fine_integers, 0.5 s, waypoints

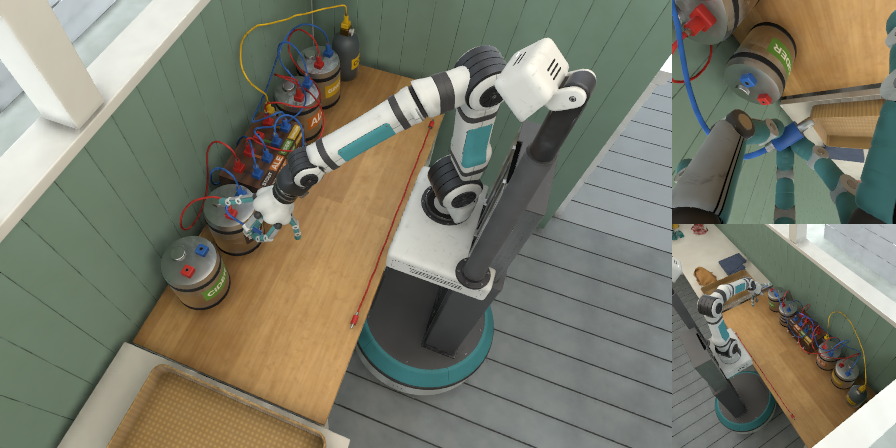R 485 326 360, 45 34 -82, -26 93 25, 14, tips 0 -13 145, 111 -36 130, 7 14 145, -8 13 144, -100 -33 140. Base. Camera 66 807 1395, 20 -48 -86, -93 -38 0
48544,32616,36014,-2612,25849,4241,1363,0,-1339,14464,11057,-3596,12994,737,1360,14463,-809,1333,14430,-10038,-3265,13966,0,0,0

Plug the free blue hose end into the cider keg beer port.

57803,33580,39565,-5869,20269,3439,1399,0,1795,11822,11139,-3616,12914,-579,-1232,12364,693,-1157,12330,-10221,-3327,13890,-3,4,0
